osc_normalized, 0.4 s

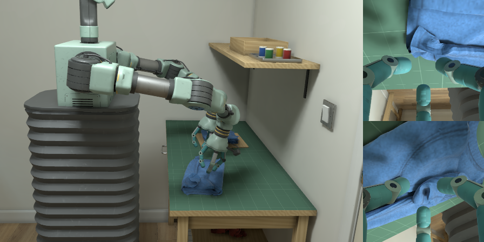R 489 23 78, -27 4 -96, -89 -38 23, 37, tips 0 -26 147, 23 13 147, -23 13 147. L 484 265 84, -27 4 -96, 40 -90 -15, 33, tips 0 24 146, 21 -12 147, -21 -12 146. Base. Camera 277 -1345 672, 6 96 -28, 100 -6 3

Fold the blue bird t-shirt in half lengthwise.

[0.083, -0.035, 0.112, -0.002, -0.208, 0.229, 0.48, 0.000, 0.000, 0.000, 0.000, 0.000, 0.000, 0.000, 0.000, 0.000, -0.042, 0.199, 0.083, 0.006, -0.209, 0.252, 0.54, 0.000, 0.000, 0.000, 0.000, 0.000, 0.000, 0.000, 0.000, 0.000, 0.000, 0.000, 0.000]
